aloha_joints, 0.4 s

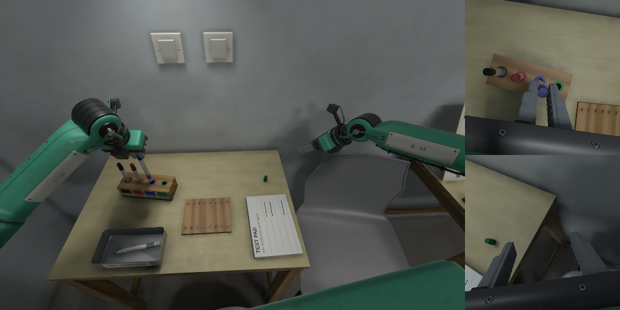R joints 67 75 -83 102 -91 38 -3, 621 -401 885, 50 38 -78, 48 -87 -11, 70. L joints 54 36 -48 109 -130 99 41, 629 182 957, 38 -7 -92, -20 -98 -1, 13. Torso joints 625. Base. Head -11 46. Camera 134 -17 1417, 68 -14 -72, -20 -98 0
[0.946, 0.628, -0.841, 1.904, -2.261, 1.719, 0.711, 0.11, 1.168, 1.303, -1.443, 1.781, -1.580, 0.666, -0.057, 0.64, 0.625, 0.000, 0.000, 0.000, -0.201, 0.800]

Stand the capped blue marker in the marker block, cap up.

[0.939, 0.625, -0.847, 1.900, -2.270, 1.710, 0.711, 0.00, 1.167, 1.302, -1.443, 1.781, -1.581, 0.667, -0.056, 0.64, 0.625, 0.000, 0.000, 0.000, -0.201, 0.800]
